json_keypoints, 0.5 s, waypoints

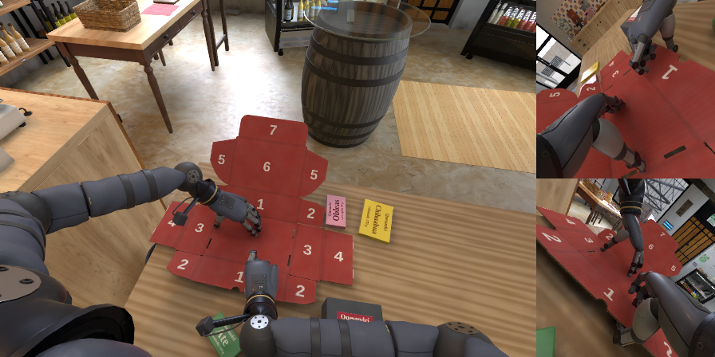R 332 138 817, 27 11 -96, 89 36 29, 31, tips 16 15 108, 16 78 107, 6 44 74, -10 40 66, -21 40 59. L 444 242 817, 1 -3 -100, -14 99 -3, 96, tips 16 13 123, 21 -106 124, 5 -106 125, -13 -107 122, -28 -104 102. Base. Head 20 50. Camera 121 26 1494, 61 22 -77, 34 -94 0
{"right": {"points": [299.0, 125.3, 932.1, 308.9, 129.1, 809.9, 354.4, 147.5, 824.9], "thumb": [16.1, 14.8, 107.8], "index": [15.8, 78.4, 107.5], "middle": [6.2, 43.8, 74.4], "ring": [-9.9, 40.1, 66.1], "little": [-21.4, 39.5, 59.1]}, "left": {"points": [442.6, 244.9, 937.2, 435.8, 299.0, 815.6, 452.0, 184.2, 818.9], "thumb": [15.7, 13.5, 122.6], "index": [21.2, -105.7, 124.0], "middle": [4.8, -106.1, 124.5], "ring": [-12.9, -106.6, 121.7], "little": [-27.7, -104.0, 102.0]}, "base": [0.0, 0.0, 0.000], "head": [0.349, 0.872]}

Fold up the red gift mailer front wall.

{"right": {"points": [299.7, 125.8, 932.9, 309.9, 130.0, 810.9, 354.2, 147.9, 825.4], "thumb": [15.2, 16.3, 106.1], "index": [15.6, 78.4, 107.4], "ring": [-9.5, 40.2, 65.5], "little": [-20.5, 39.5, 59.1]}, "left": {"points": [443.1, 244.8, 917.5, 435.2, 300.1, 796.5, 452.2, 185.4, 798.6], "thumb": [14.7, 10.5, 122.9], "index": [20.8, -106.2, 123.9], "middle": [2.8, -106.8, 125.7]}}
